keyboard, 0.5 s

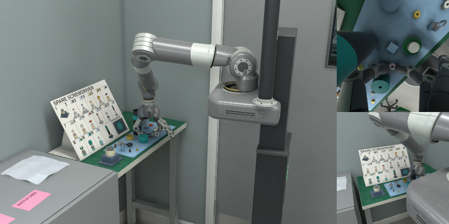R -97 891 2117, 0 100 0, 100 0 8, 11, tips 0 -20 158, 30 118 162, 0 15 160, -30 118 162. Base. Camera 899, 0 34 94, 100 0 0

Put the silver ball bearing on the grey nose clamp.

> r10 x11 thumb 0 3 -1 index 0 -5 4 middle 0 -3 -2 ring 0 -5 4
